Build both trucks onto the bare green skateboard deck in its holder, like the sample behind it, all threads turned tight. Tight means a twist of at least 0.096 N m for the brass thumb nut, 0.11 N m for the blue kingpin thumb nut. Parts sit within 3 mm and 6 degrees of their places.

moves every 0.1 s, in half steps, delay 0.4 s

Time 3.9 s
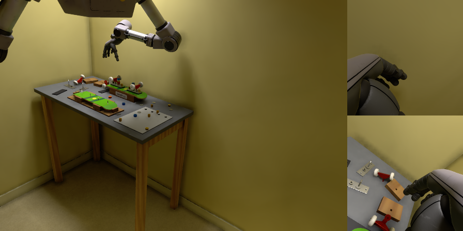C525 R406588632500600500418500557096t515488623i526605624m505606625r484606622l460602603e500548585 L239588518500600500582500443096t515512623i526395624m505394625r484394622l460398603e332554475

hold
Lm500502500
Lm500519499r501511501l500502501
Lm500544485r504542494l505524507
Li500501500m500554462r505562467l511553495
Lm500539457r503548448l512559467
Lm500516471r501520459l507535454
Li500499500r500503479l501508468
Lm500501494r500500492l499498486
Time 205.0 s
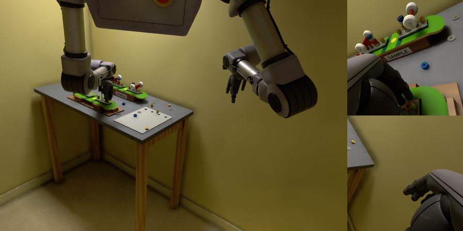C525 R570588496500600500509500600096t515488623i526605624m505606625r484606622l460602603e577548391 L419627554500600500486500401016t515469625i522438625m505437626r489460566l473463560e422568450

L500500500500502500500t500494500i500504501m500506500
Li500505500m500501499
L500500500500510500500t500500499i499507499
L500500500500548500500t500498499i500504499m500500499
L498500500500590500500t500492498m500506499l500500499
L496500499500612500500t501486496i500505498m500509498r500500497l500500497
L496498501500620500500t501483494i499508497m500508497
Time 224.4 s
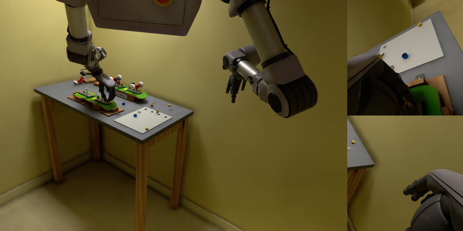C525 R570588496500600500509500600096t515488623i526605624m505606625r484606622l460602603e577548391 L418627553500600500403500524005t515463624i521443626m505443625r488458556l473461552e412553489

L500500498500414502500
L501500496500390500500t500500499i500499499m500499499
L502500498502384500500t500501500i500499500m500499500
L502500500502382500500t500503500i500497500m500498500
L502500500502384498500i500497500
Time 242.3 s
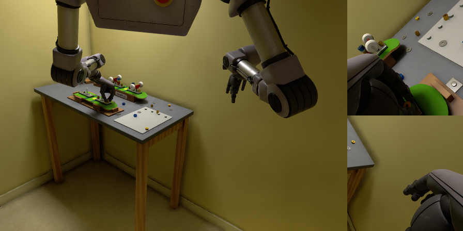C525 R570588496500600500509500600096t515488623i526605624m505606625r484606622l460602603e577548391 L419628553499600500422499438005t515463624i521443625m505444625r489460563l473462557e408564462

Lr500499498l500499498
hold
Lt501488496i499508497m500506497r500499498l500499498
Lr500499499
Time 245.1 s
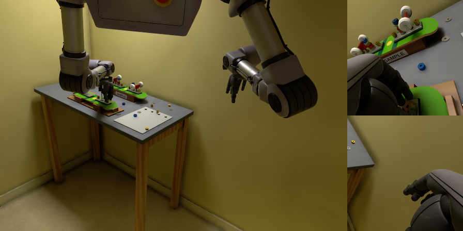C525 R570588496500600500509500600096t515488623i526605624m505606625r484606622l460602603e577548391 L419627554500600500479500402014t515467624i522438625m505439625r489460566l473462559e420568451

L498502498500584500500t500495498i500501499m500502499
L496500499500606500500t501487496i500503498m500506497r500499498l500500498
L496498499500612500500t501480493i499507497m500509496r500500497
L498498502500616498500t501481493i499508497m500509496r500500497l500500497
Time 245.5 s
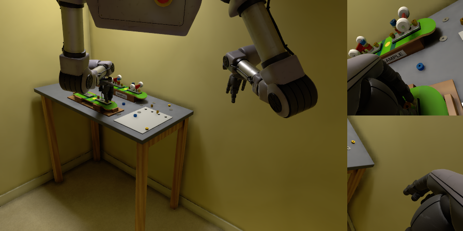C525 R571588496500600500509500600096t515488623i526605624m505606625r484606622l460602603e577548391 L419627554500600500473500404009t515466624i521442625m505442625r489460566l473463559e419568451

L498498502498614498500r500500497
L498498502498612498500t500483494i499509497r500500497l500500498
L500498502498608500500r500500497l500500498
L500496502498572500500r500499497l500500498
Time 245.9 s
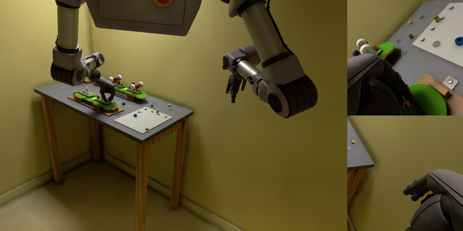C525 R570588496500600500509500600096t515488623i526605624m505606625r484606622l460602603e577548391 L419628553499600500411499455005t516462623i521443625m505442625r489460563l473462557e407563467

L502496500
Lr500499497l500499498
L502500500500500500500t499489496i500505498m500506497l500499498
Lr500499498l500499498
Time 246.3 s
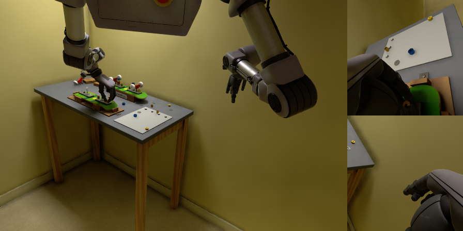C525 R570588496500600500509500600096t515488623i526605624m505606625r484606622l460602603e577548391 L419628553500600501402500518005t516463624i521443625m505443625r489460560l473462555e410556484

hold
L500498500t500491497i500504499m500505498
Lt500497499i500501499m500502499
L500500500500492500500t500501500i500499500m500499500r500501501l500500501
L500500502500456500500
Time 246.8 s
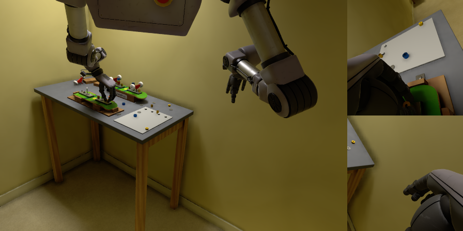C525 R570588496500600500509500600096t515488623i526605624m505606625r484606622l460602603e577548391 L419628553500600500403500523006t516463624i521443625m505443625r488458556l473461552e412553489

L502500500500416500500i500499500m500499500
L500500498500392500500t500500499m500499500
L502500498500388500500t500502500i500499500m500498500
L502500500502388500500i500498500m500498500
L502500500502388500500
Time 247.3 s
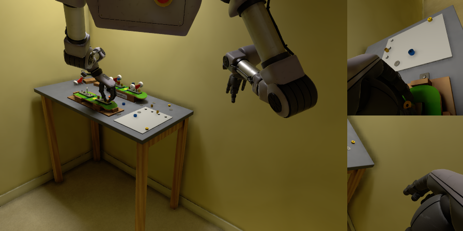C525 R570588496500600500509500600096t515488623i526605624m505606625r484606622l460602603e577548391 L419628554499600500400499495010t516465624i522440625m505441625r488459557l473461552e409558480

L502500500502386500500r500500502l500501501
L502500502502394500500t500501500r500501504l500501503
L504498503504432501500r500501506l500501505
L502500500m500499500r500501506l500500505
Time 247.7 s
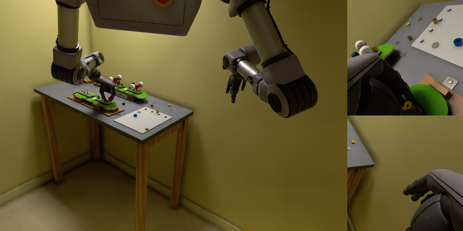C525 R570588496500600500509500600096t515488623i526605624m505606625r484606622l460602603e577548391 L419627553499600499434499425013t516467624i522439625m505439625r488459557l473461553e410566459

Li500499500
L498502500500500502500t500501500r500500503
Ll500500501
hold
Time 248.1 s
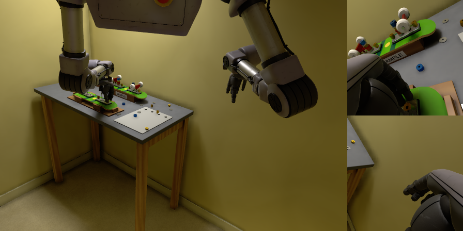C525 R571588496500600500509500600096t515488623i526605624m505606625r484606622l460602603e577548391 L420627554501600500478500403014t515468624i522439625m505439625r489460562l473462557e419568451

Lt500499500i500501500m500502500
Lt500496500i500504500m500505500
Lm500505500
L500500500500502500500t500496500i500504500m500505500
L500500500500510500500t500501500i500504500m500505500
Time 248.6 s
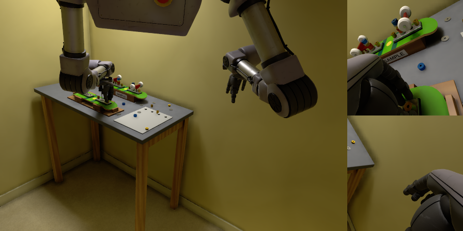C525 R570588496500600500509500600096t515488623i526605624m505606625r484606622l460602603e577548391 L419627554500600500478500402015t515468624i522438625m505438625r489460566l473462559e420568451

L500502500498546500500i500503500m500501500
L498502498498584500500t500492498i500502499m500503498r500500499
L496500499500608500500t501484495i500505497m500506496r500500497l500500497
L498500498500610500500t502480493i499509496m500508495
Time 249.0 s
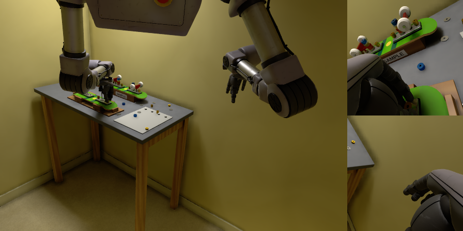C525 R570588496500600500509500600096t515488623i526605624m505606625r484606622l460602603e577548391 L419627554500600500476500403008t515466624i521442625m505444626r489460566l473462559e419568451

L498500500500612498500r500500497
L498498502498612498500t501483494i499510497m500508496r500500497l500500498
L498498502498614500500l500500498
L500498502498606500500i499510496r500500497l500500498
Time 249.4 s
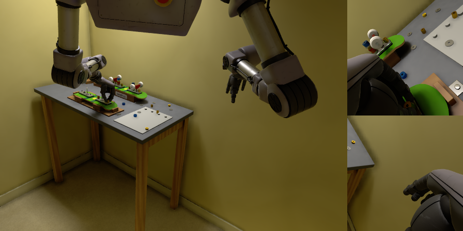C525 R570588496500600500509500600096t515488623i526605624m505606625r484606622l460602603e577548391 L419628553498600500421499438005t516464624i521443625m505445625r489460563l473462557e408564462

L500498500498568500500
L500498498498528500500r500499497l500499498
hold
hold
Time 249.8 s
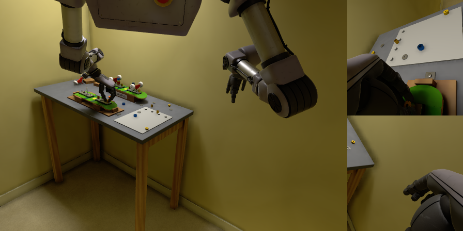C525 R570588496500600500509500600096t515488623i526605624m505606625r484606622l460602603e577548391 L419628554499600501400499503005t516463624i521443625m505445624r489460561l473462555e408558479

Lt501487495i499507497m500506497r500499499l500500499
L500500502500492500500t500495499i500502499m500502499r500500501
L500500500500456500500t500501500i500499500m500499500l500500501
L500500498500416500500r500501501l500500501
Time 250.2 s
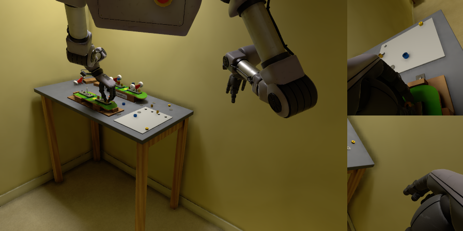C525 R570588496500600500509500600096t515488623i526605624m505606625r484606622l460602603e577548391 L419628553500600500403500523005t516464624i521443625m505445624r488459557l473461553e412553489

L501500496500394500500t500501500m500499500
L500500498500388500500i500499500
L500500500502388500500t500502500i500497500m500499499
L502500500502386500500m500499499
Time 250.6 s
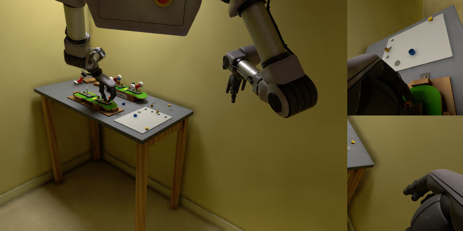C525 R570588496500600500509500600096t515488623i526605624m505606625r484606622l460602603e577548391 L419628554500600500400500504008t515465624i521441625m505444625r488459558l473461553e410555485

L502500500502388500500
L502498502502396500500i500501500
L502498500502432500500i500501500m500498501r500500503l500501503
Lr500500504
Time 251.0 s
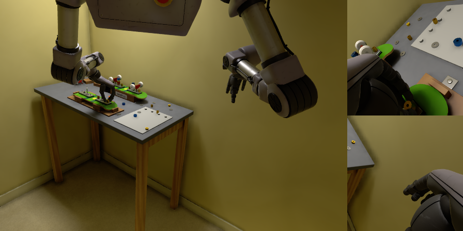C525 R570588496500600500509500600096t515488623i526605624m505606625r484606622l460602603e577548391 L419628553499600499433499425012t515467624i522439625m505441624r488459558l473461553e410566459

Li500499500m500498500
Lm500499500r500500503l500500502
Lm500499500r500501503l500500503
Lr500501503
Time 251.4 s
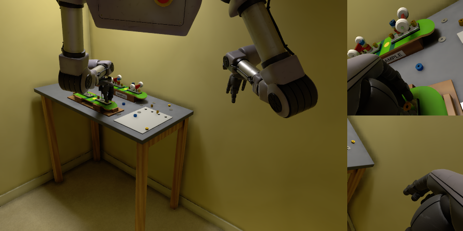C525 R571588496500600500509500600096t515488623i526605624m505606625r484606622l460602603e577548391 L419627553501600499477499403013t515468624i522439625m505440625r489459560l473462555e419568451

Lt500497500i500502500m500503500r500500503l500500502
Lt500495500i500504500m500504500
Lm500504500
L500502500502502500500t500501500i500504500m500504500
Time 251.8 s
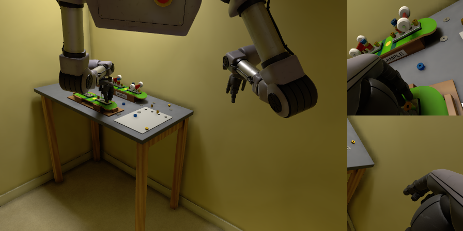C525 R570588496500600500509500600096t515488623i526605624m505606625r484606622l460602603e577548391 L419627553500600499477499403014t515468624i522438625m505439625r489460564l473462558e419568451

L500502500500526500500i500502500m500499500
L498502500500566500500t501491497i500502499m500502498r500500499l500500499
L496500499500596500500t501484495i500505498m500506497r500500497l500500497
L496500499500608500500t501480493i499508496m500509496
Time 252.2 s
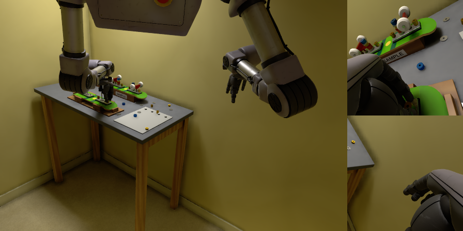C525 R570588496500600500509500600096t515488623i526605624m505606625r484606622l460602603e577548391 L419627553500600499477499403009t515465625i521441625m505442625r489460566l473462559e419568451

L498498502500612500500i499509496m500509496r500500497l500500498
L500498502498612498500r500500497l500500498
L500498502498612498500m500509496r500500497l500500498
L500498502498612498500r500500497l500500498
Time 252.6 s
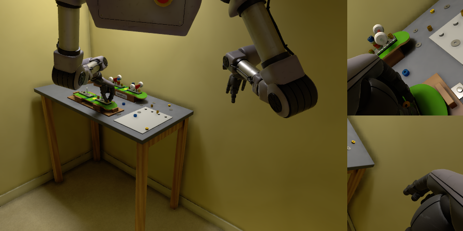C525 R570588496500600500509500600096t515488623i526605624m505606625r484606622l460602603e577548391 L419628553499600500435499424006t516463624i521442625m505442625r489460564l473462557e412566456

L500498502498590500500
L500496500498548500500i499510497r500499497l500499498
L500498498
hold
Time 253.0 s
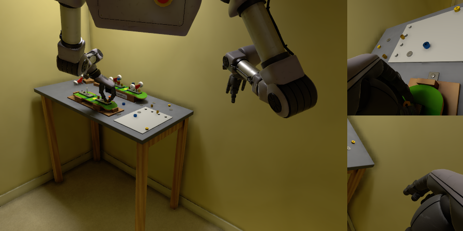C525 R570588496500600500509500600096t515488623i526605624m505606625r484606622l460602603e577548391 L419628553499600501400499492004t517462624i521442624m505443624r489460561l473462555e408560476

Lt498483494r500499498l500499498
hold
Lt499491497i500505498m500503498r500499500l500500499
Lt500500499i500501500m500501500r500501501l500501501
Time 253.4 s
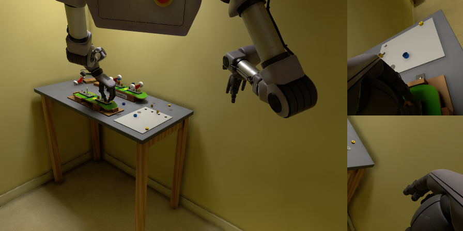C525 R570588496500600500509500600096t515488623i526605624m505606625r484606622l460602603e577548391 L418628553500600500403500523004t517462624i521442625m505444624r488458557l473461552e412553489

L502500500500476500500t500501500i500499500m500499500
L502500498500436500500l500500501
L499500494500404500500t500500499i500499500m500498500
L501500496500390500500i500499500
L502500498502386500500t500501500i500498500m500498500
L502500500502388500500m500499499
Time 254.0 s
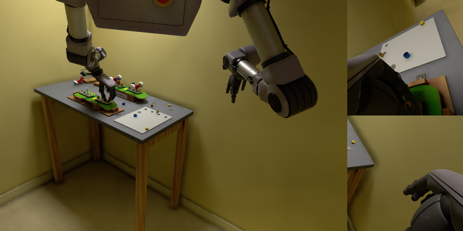C525 R571588496500600500509500600096t515488623i526605624m505606625r484606622l460602603e577548391 L419627554500600500402500517007t518465624i521441625m505444625r488459557l473462552e411554487

L502500500502386500500
L502500502502388500500r500500501l500500501
L502498502504412501500
L500498500504454501500t499501500m500499501r500501504l500501503
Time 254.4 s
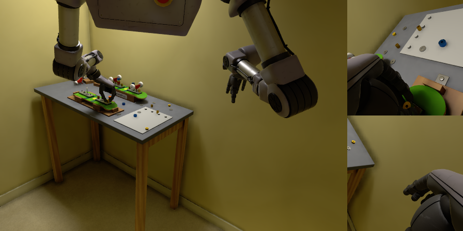C525 R570588496500600500509500600096t515488623i526605624m505606625r484606622l460602603e577548391 L419627553499600499414499449010t517465623i522440625m505440625r488459557l473461552e407563466

Lt499502500r500501505l500501504
L498500502500498502500r500501505
Lt499501500i500499500m500499500r500500504l500500503
hold
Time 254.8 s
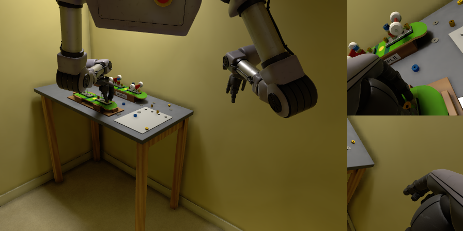C525 R571588496500600500509500600096t515488623i526605624m505606625r484606622l460602603e577548391 L419627553500600499471499404012t517466624i522439625m505440624r488459558l473461553e418568451

Lr500500502l500500502
hold
Lt499499500i500502500m500501500r500500501
Lt499496500i500505500m500504500
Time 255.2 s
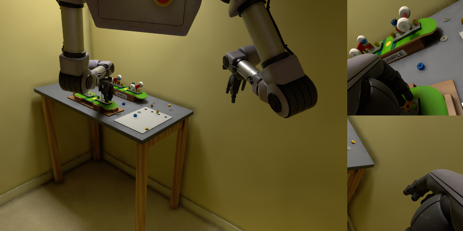C525 R571588496500600500509500600096t515488623i526605624m505606625r484606622l460602603e577548391 L419627553500600500477500403014t516468624i522438625m505439625r489460564l473462557e420568451

L500500498500502500500
Lt500496500i500505500m500504500
L500502500500510500500t500501500i500502500m500502500
L498502500500544500500t501494498i500504498m500503498r500500499
L498502498500584500500t502486495i499507497m500505497r500500497l500500497
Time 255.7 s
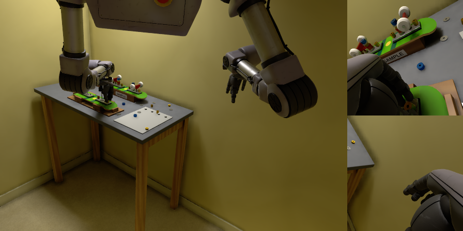C525 R570588496500600500509500600096t515488623i526605624m505606625r484606622l460602603e577548391 L419627553500600500477500403009t515466624i521441625m505441625r489460566l473462559e420568451

L496500499500606500500t502480493i499509496m500508496
L498500500498612500500t501482493r500500497
L498500502498612498500i499509497r500500497l500500498
L500500500498612498500t499484494i499510496r500500497l500500498
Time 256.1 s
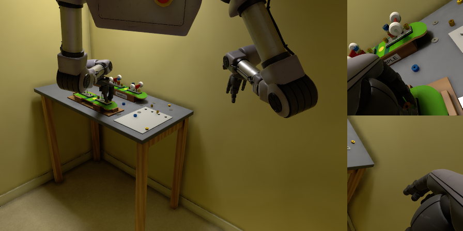C525 R570588496500600500509500600096t515488623i526605624m505606625r484606622l460602603e577548391 L419628553499600500450499413007t516464624i521442625m505443624r489460565l473462559e413567454

L500500500498614498500i499511496r500500497l500500498
L500498498498604500500
L500498498498568498500m500505498r500499497l500499498
L502498498500530500500
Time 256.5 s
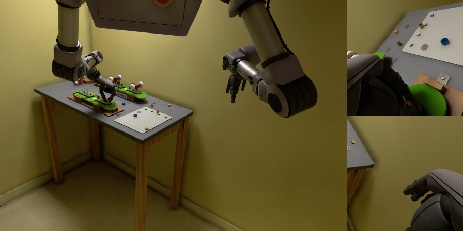C525 R570588496500600500509500600096t515488623i526605624m505606625r484606622l460602603e577548391 L419628553499600500407499464004t518462623i521442625m505444624r489460561l473462556e407563467

Lt496484494l500499498
L500500498500498500500r500499499l500499498
hold
hold
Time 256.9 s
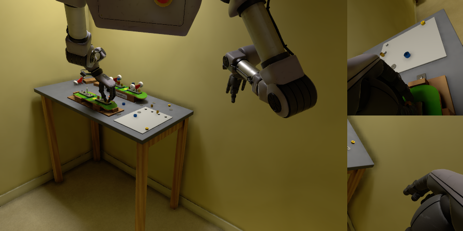C525 R570588496500600500509500600096t515488623i526605624m505606625r484606622l460602603e577548391 L419628553501600500403501522004t518463624i521442625m505445624r488459558l473462553e411554488

Lt495484494r500499499l500499500
hold
Lt497488496i499508498m500502499
Lt500496499i500502500m500501500r500500501
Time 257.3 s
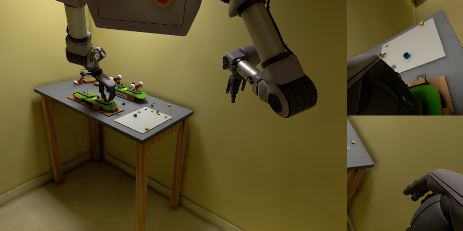C525 R570588496500600500509500600096t515488623i526605624m505606625r484606622l460602603e577548391 L419628553501600501403501522004t518463624i521442625m505445624r488458556l472460551e411553488

Lt501500500i500500499m500499500r500501501l500501500
L500502498t501500500i500500499
Lt500501500i500499500m500498500
Li500499500
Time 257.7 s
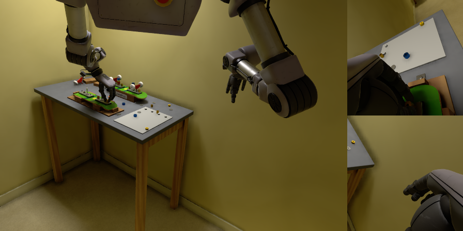C525 R570588496500600500509500600096t515488623i526605624m505606625r484606622l460602603e577548391 L419627553501600501402501522005t517463624i521442626m505445624r488457555l472460551e411553488

Lt499503499i500497500m500496500
Lt499503499m500496500
L500500500500500500500m500497500
Lm500498500r500500501l500500501
Lt499501501r500501505l500501504
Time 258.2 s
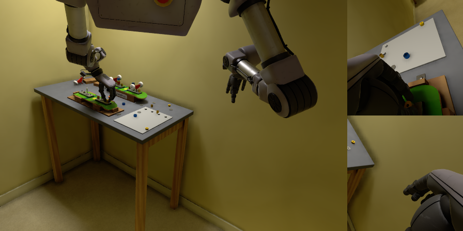C525 R570588496500600500509500600096t515488623i526605624m505606625r484606622l460602603e577548391 L419627553501600500403501522009t518465624i522440626m505443624r488458556l472461551e411553488

Lt498501501m500498501r500501505l501502505
Lr500501506l500502505
Lr500501504l500501504
hold
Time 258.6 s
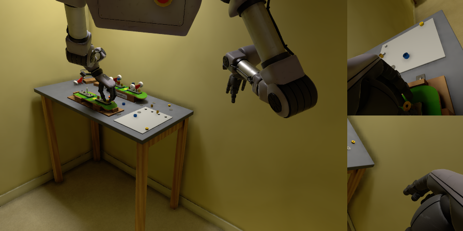C525 R570588496500600500509500600096t515488623i526605624m505606625r484606622l460602603e577548391 L419628553501600500403501522015t517468623i522437625m505439624r488458557l472461551e411553488

Lr500500501
Lt498501500
Lt498500500i500501500r500500502l500500501
Lm500501500
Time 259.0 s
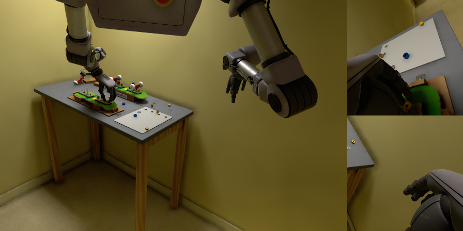C525 R570588496500600500509500600096t515488623i526605624m505606625r484606622l460602603e577548391 L419628553501600500403501522016t516469624i522437625m505437625r489460564l473463558e411553488

L500500500500490500500r500500501
L500500498500456500500
L501502496500422500500
L501502494498404500500
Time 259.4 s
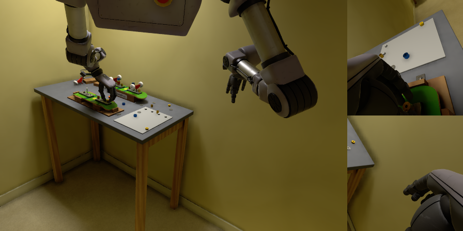C525 R570588496500600500509500600096t515488623i526605624m505606625r484606622l460602603e577548391 L419628553501600500402501522016t515469624i522438625m505437625r489460566l473463559e411553488

L502500498500398500500
L502500500500396500500t501500500
L502500498500396498500
L502500500502398498500
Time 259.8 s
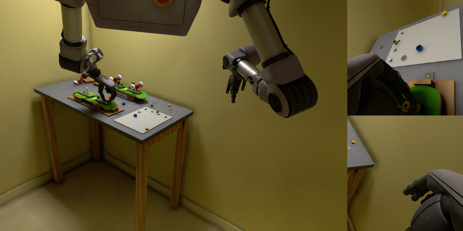C525 R570588496500600500509500600096t515488623i526605624m505606625r484606622l460602603e577548391 L419628553500600500401500486015t514469624i522438625m505438625r489460566l473463560e408558479

L502500500502406500500
L504500501502440500500
hold
hold
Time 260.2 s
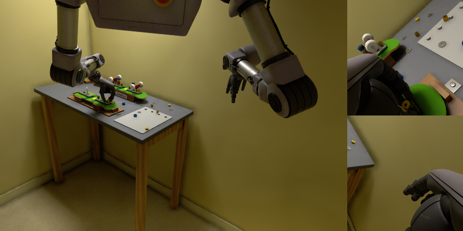C525 R570588496500600500509500600096t515488623i526605624m505606625r484606622l460602603e577548391 L419628553501600499442500419015t515469624i522438625m505438625r489460566l473463560e411566456

hold
L500500500
Li500501500
Lt500497500i500504500m500504500
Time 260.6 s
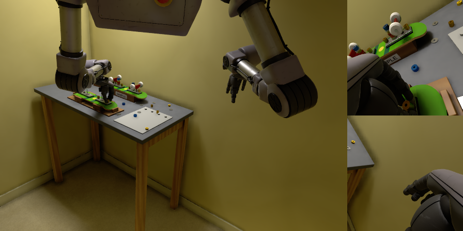C525 R570588496500600500509500600096t515488623i526605624m505606625r484606622l460602603e577548391 L419628553501600500465500406015t515468624i522438625m505438625r489460566l473463560e416568451

L500500500t500496500i500505500m500505500
Lt500496500i500502500m500505500
Lt500496500i500499500m500500499
Lt500497499i500503499m500502499
Lt500492497i499507498m500505498r500500498l500499498
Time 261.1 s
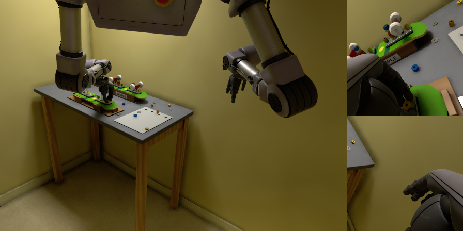C525 R570588496500600500509500600096t515488623i526605624m505606625r484606622l460602603e577548391 L419628553501600500465500406012t515467624i522440626m505440625r489460566l473463560e416568451

Lt501488496i499509497m500508497r500500497l500500497
Lt501487496r500500497
Lm500507497r500500497l500500498
L500502500t501490496i500506498r500500497l500500498
Lt501492498i500505499m500505498r500500497l500500498
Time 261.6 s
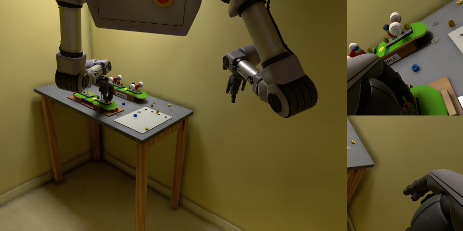C525 R571588496500600500509500600096t515488623i526605624m505606625r484606622l460602603e577548391 L419628553501600500465500406007t515464624i521442625m505442625r489460565l473462558e416568451

Lr500500497l500500498
Li500504499r500499497l500499498
Lt501490496i500505498m500506497l500499498
Lt501488496i500506498r500499498l500499498
Lt501487495m500507497r500499498
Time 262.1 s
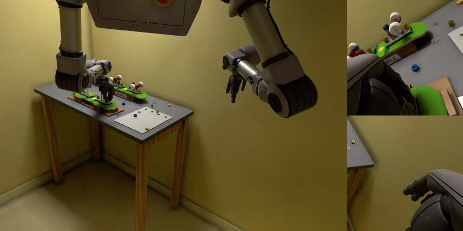C525 R570588496500600500509500600096t515488623i526605624m505606625r484606622l460602603e577548391 L419628553501600500465500406006t515464624i521443625m505443625r489460560l473463555e416568451

Lt500491497i500504498m500505498l500499499
L498500500t501484494i499508497m500508496r500499500
Lt503475489i499513495m500513494
L498498500t502477490i499512495m500512494l500499500
Lt502476489i499512495m500513493
Lt503473487i499513494m500515492r500499499
L496500499t503470485i499515493m500517491l500500499
